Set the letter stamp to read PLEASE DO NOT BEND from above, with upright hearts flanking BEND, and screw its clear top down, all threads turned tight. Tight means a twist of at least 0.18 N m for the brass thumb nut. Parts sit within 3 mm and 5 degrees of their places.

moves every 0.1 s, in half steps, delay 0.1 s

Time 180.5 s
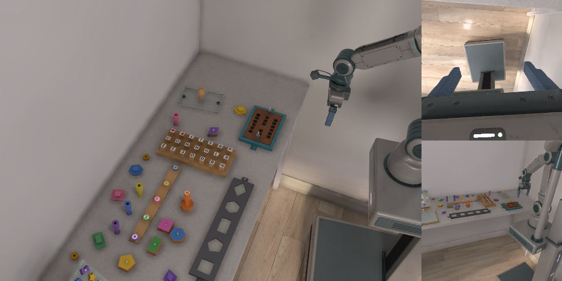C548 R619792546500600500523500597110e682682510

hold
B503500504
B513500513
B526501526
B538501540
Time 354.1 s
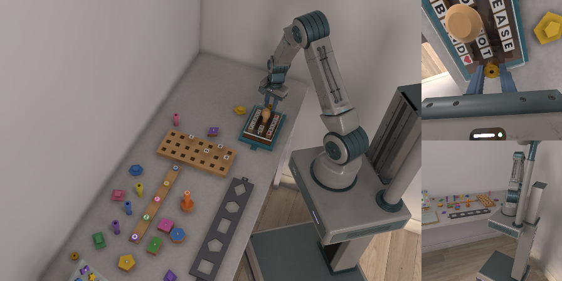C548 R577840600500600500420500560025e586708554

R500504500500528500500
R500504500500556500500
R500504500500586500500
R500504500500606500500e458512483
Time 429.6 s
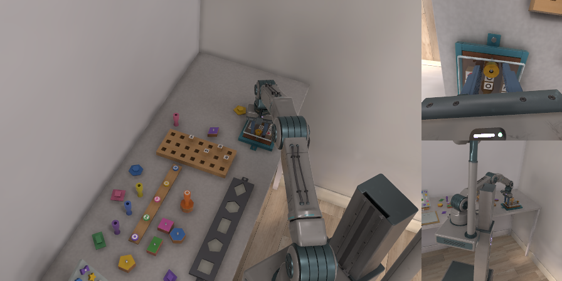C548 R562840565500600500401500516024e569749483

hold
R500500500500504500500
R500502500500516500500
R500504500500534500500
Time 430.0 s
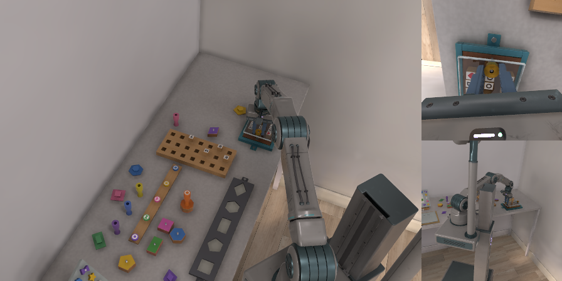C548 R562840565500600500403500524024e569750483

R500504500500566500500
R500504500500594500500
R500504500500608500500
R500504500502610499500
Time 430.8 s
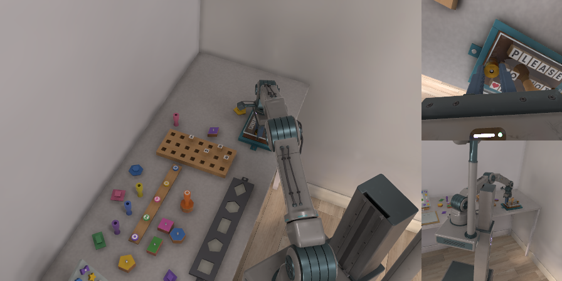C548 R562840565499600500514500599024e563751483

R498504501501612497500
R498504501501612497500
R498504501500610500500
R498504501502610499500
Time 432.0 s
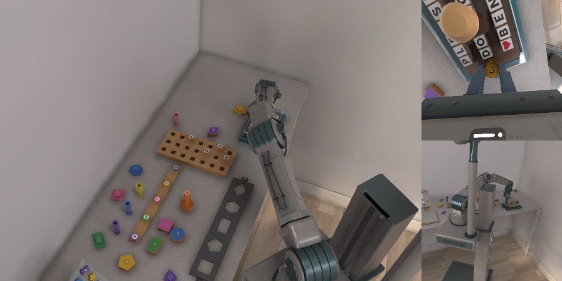C548 R562841565499600500563500422024e552755482

R500502500499610498500
R500502500499610498500
R500502500499610498500
R500502500499610498500
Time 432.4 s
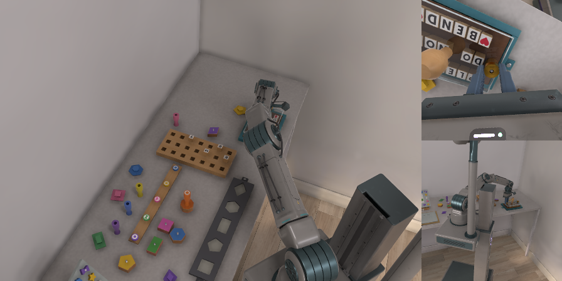C548 R562841565499600500488500401024e549758482

R499502498499610498500
R499502498499610498500
R499502498499610498500e486516497
R500502500499604498500
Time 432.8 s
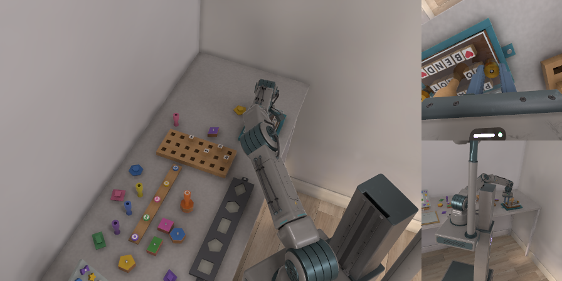C548 R562841565499600500420499439024e547760481

R500502500499566498500
hold
R499502498500504500500
hold
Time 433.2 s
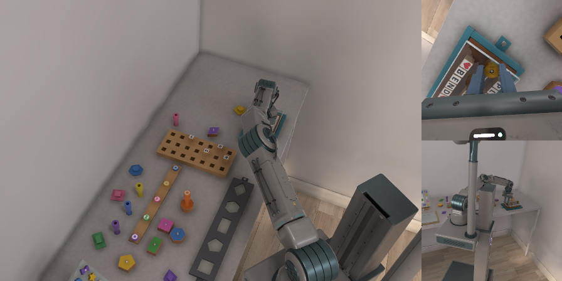C548 R562841565499600500406499466024e546761481

hold
R500502500500498500512
hold
hold
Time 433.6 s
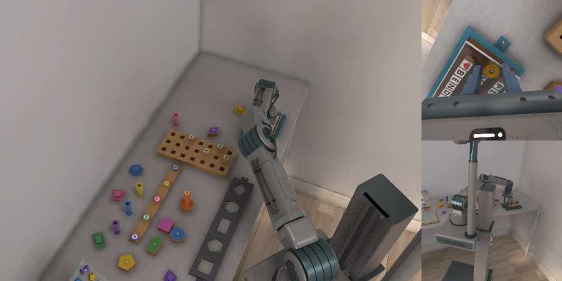C548 R562841565499600500406499465036e546761481

hold
R500498500502498499500
R500498500500486500500
R500496500500466500500
R502498499500438500500
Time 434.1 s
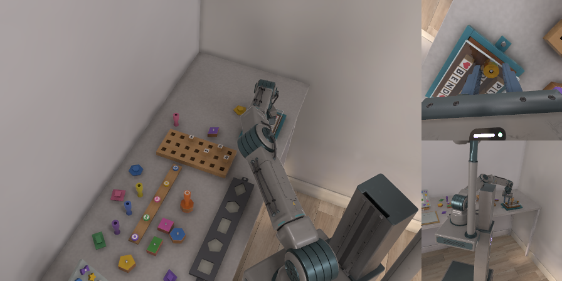C548 R561841565500600500409500458036e547760481

R500498500500416500500
R499500498500404500500
R500498500500402500500
R502498499500402500500e506496504
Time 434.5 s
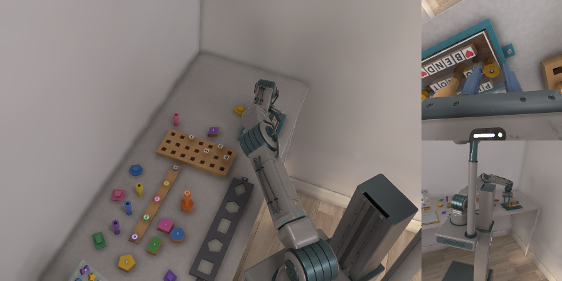C548 R561841565500600500450500414036e548758481

R502500499498402501500
R500502500498402501500
R500500500500410500500
R500498500500442500500
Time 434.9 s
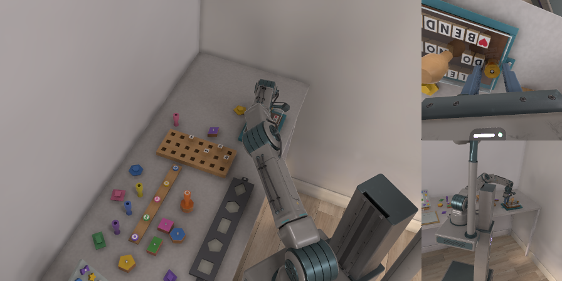C548 R562841565500600500518500402036e550757482

R500498500500478500500
hold
hold
R499500498500500500464
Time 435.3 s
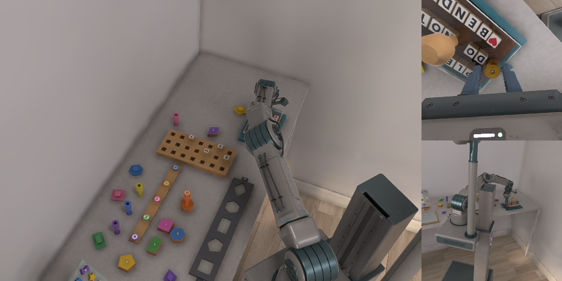C548 R562841565500600500535500406036e550757482

hold
R500500500
hold
R500500500500504500500
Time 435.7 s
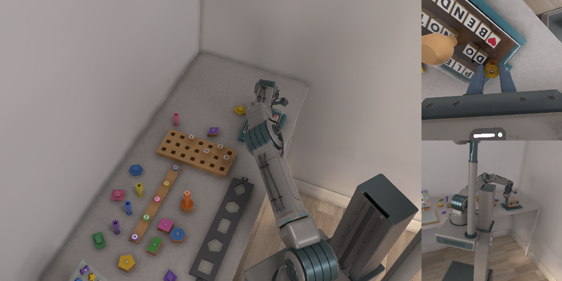C548 R562841565500600500535500406024e550757482

R500500500500516500500
R500502500500530500500
R500502500500540500500
R500502500500546500500
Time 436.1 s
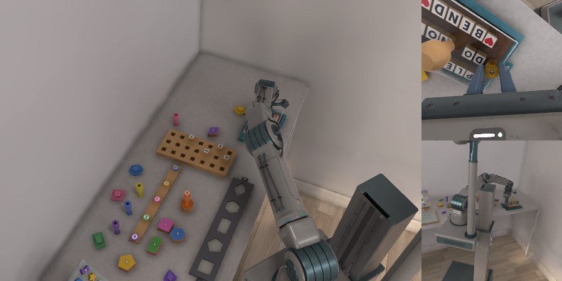C548 R562841565500600500517500401024e550757482

R500502500500548500500
R500502500502548499500
R500502500502548499500
R498502501500546500500
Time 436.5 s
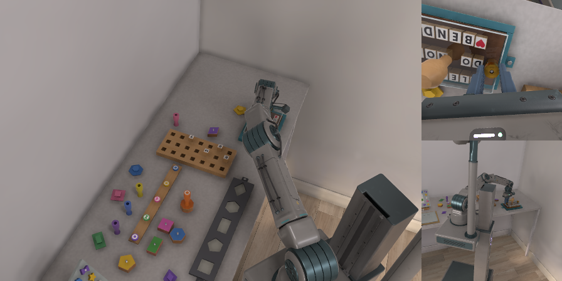C548 R562841565500600500483500402024e549758481

R498502501500536500500
R500502500500524500500
R500500500500490500500
hold
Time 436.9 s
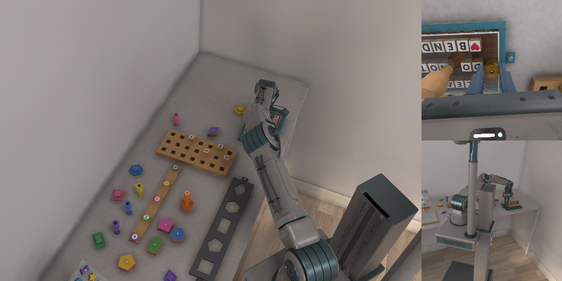C548 R562841565500600500470500405024e549758481

hold
hold
hold
R498500501500504500500
R498500501500512500500
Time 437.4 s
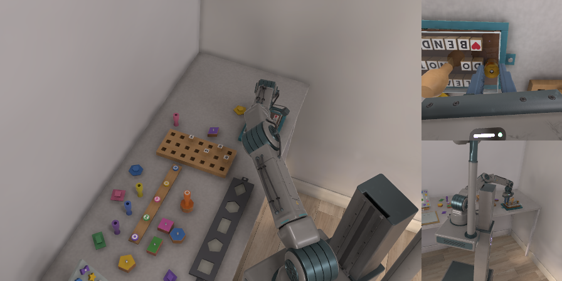C548 R562841565500600500472500404024e549758481

hold
R500500500500506500500
hold
hold
R500500500500504500520
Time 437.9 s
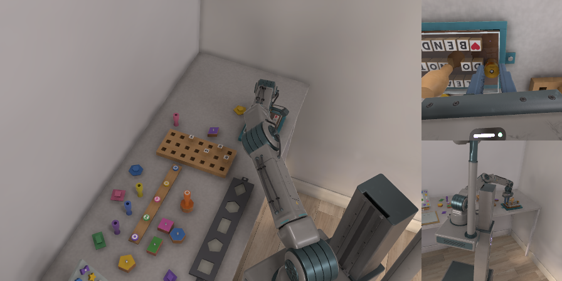C548 R562841565500600500469500405024e549758481

hold
hold
hold
R502492499
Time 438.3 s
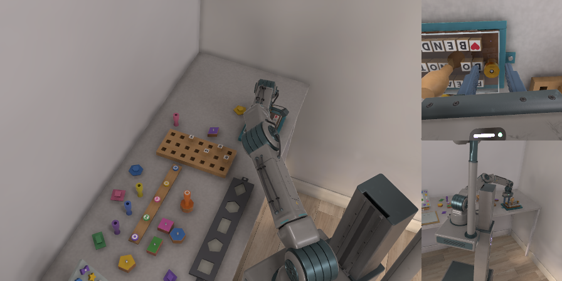C548 R562841565500600500468500405044e549758481

R502480499
R500456500
R500426500
R500406500
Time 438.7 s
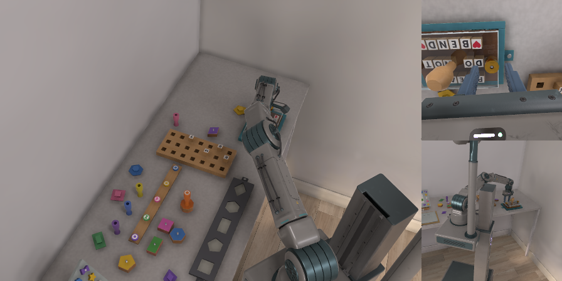C548 R562832565500600500467500405044e549754480

R500402500
R500418500
R500442500
R500468500
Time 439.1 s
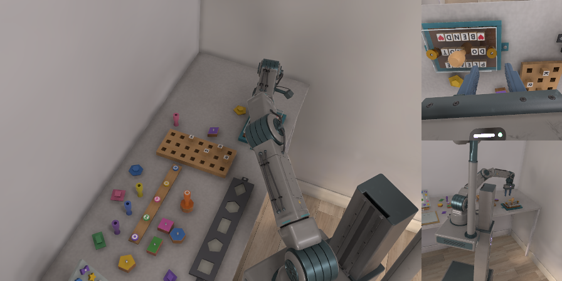C548 R562815565500600500467500405044e550746478

R500488500
hold
hold
hold
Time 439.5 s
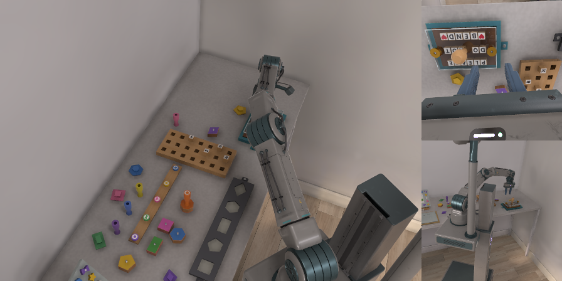C548 R562813565500600500467500405044e551746478

hold
hold
hold
hold
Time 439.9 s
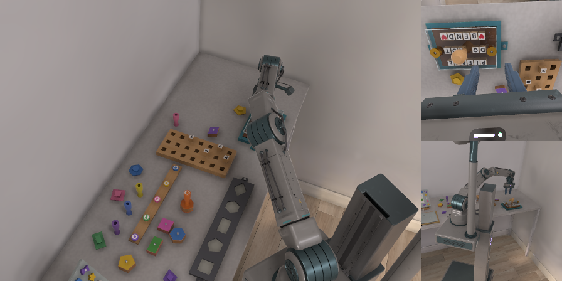C548 R562813565500600500468500405044e551746478

hold
hold
hold
hold
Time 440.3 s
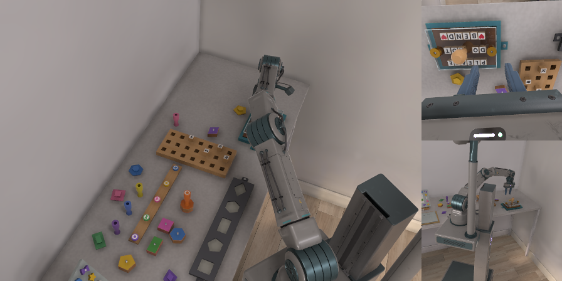C548 R562813565500600500468500405044e551746478

done
